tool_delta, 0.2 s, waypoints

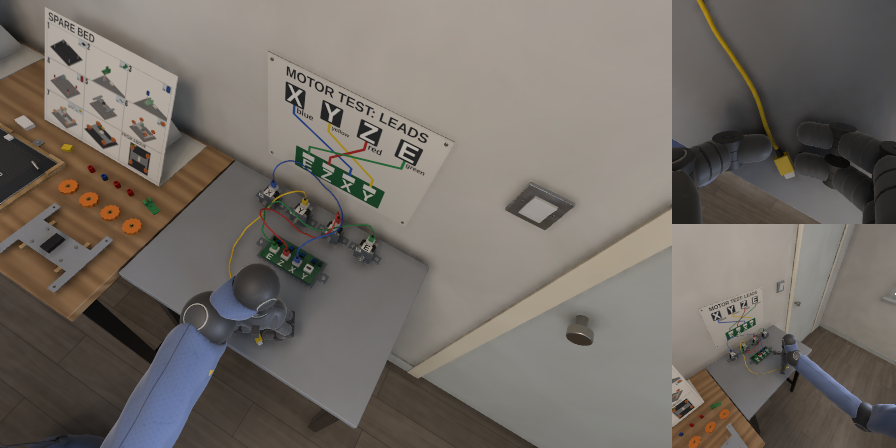R -54 834 240, -3 100 2, 100 3 1, 21, tips 0 -22 159, 15 21 161, -15 21 160. Base. Camera 838, 12 83 54, 99 -15 0

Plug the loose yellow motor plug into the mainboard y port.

R500500500500500500501t500500501i500501500m500501500 B500500500
